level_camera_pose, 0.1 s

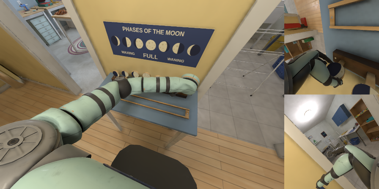R 352 31 240, -29 5 96, 96 3 29, 81, tips 13 -10 103, 18 89 104, 3 90 105. L 239 472 385, -8 57 82, -81 -52 28, 35, tips 12 -6 104, 13 -68 105, 6 -38 53. Base. Head 20 46. Camera 1347, -4 81 59, 100 5 0
R588508310471505596596503529081t500500500i500500500m500500500 L560618346492557582419448528035t500500500i500500500m500500500 B500500500 E500500

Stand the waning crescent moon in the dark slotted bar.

L560619346492557582419448528020t501488499i501510499
